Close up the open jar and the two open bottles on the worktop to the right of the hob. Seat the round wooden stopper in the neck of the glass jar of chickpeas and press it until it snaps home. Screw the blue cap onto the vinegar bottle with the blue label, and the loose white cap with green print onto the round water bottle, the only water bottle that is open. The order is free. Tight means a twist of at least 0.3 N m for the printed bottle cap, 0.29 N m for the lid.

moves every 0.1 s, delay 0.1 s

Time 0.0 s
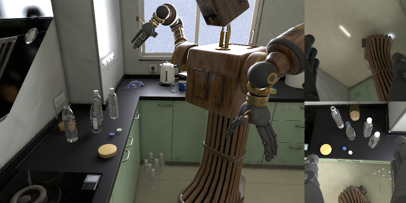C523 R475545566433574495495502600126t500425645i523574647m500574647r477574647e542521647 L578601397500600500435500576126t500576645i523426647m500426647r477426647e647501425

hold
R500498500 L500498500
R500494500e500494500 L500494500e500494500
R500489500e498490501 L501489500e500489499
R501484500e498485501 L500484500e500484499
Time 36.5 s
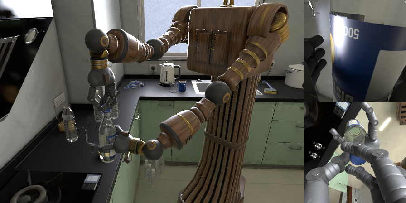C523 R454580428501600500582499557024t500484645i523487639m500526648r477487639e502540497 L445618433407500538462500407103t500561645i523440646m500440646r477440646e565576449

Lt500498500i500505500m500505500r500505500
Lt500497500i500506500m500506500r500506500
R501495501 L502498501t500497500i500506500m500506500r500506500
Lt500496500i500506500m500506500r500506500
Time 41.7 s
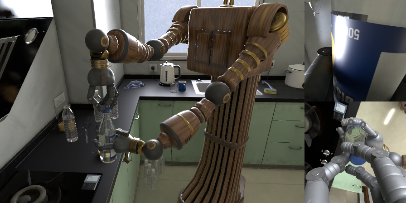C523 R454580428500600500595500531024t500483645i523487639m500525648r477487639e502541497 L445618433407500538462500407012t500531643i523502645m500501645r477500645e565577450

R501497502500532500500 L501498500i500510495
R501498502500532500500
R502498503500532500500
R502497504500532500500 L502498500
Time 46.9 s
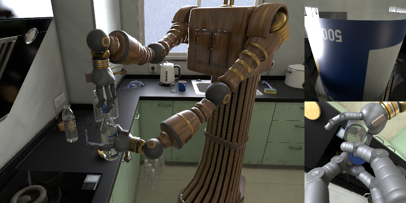C523 R454581430500600499559499419024t500483645i523487639m500525648r477487639e503545498 L445618435407500538462499407111t500565645i523436646m500436647r477437647e566578451

R500496502
R497496505
R492497508499502500500
R487499510499504500500 L500499500
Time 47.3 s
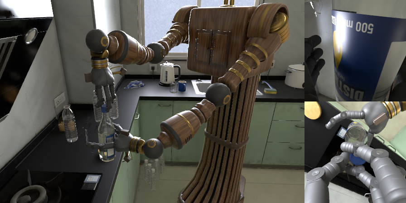C523 R453581431500600499559499419024t500483645i523487639m500525648r477487639e502545499 L445618435407500538462500407111t500565645i523436646m500436647r477437647e566579451

R482502514499506500500 L500500500
R478503519498509500500
R475505526498512500500
R472506533498514500500
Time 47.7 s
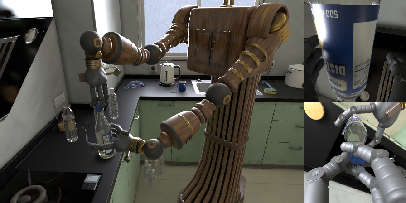C523 R445583437501600497551497414024t500483645i523487639m500525648r477487639e498548503 L445618434407500538462500407111t500565645i523436646m500436647r477437647e566579451

R472508538497517500500
R472510543497519500500
R475513546498519500500
R479513546498520500500
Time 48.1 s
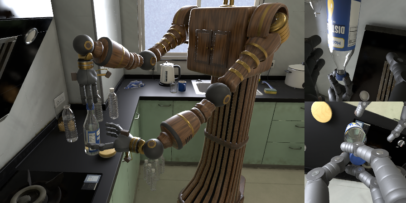C523 R432588453499600493528494404024t500483645i523487639m500525648r477487639e491557513 L445618435407500538462499407111t500565645i523436646m500436647r477437647e566579451

R482513547498521500500
R484513548498521500500
R486513549498520500500
R488513550498520500500
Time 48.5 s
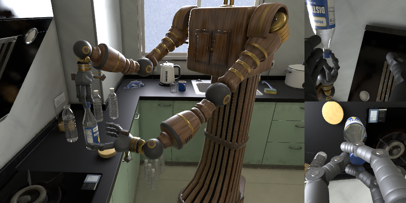C523 R423595474497600491496491401024t500483645i523487639m500525648r477487639e487569529 L445618435407500538462499407111t500565645i523436646m500436647r477437647e566579451

R490512551499521500500 L501499500
R491511551500521499500
R493510550500520499500
R494509550500520499500
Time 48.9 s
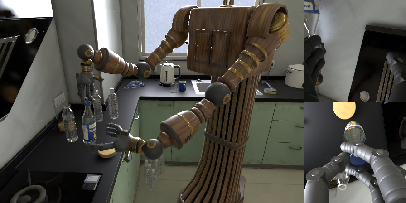C523 R417602496495599491465489407024t500483645i523487639m500525648r477487639e485578548 L445618435407500538462499407111t500565645i523436646m500436647r477437647e566579451

R494509551501520498500
R495508552501520498500
R496508552501521499500
R496509550501521499500 L500498501
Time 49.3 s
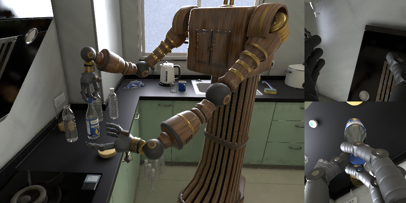C523 R414608519495600494437492422024t500483645i523487639m500525648r477487639e484581568 L446618434407500538462500407111t500565645i523436646m500436647r477437647e566579451

R496510545501520499500
R497509540501519499500
R499508533501516499500 L501499500
R500506528500513499500
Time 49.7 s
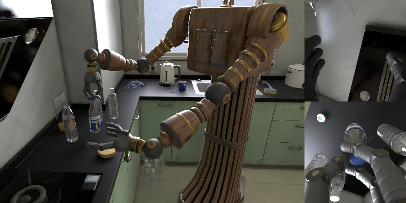C523 R412613539495600497416494446024t500483645i523487639m500525648r477487639e484579587 L445618435407500538462499407111t500565645i523436646m500436647r477437647e566578451

R501505522500511500500
R501504515500508500500 L502499499
R500503508500505500500 L502499499
R500501505500503500500
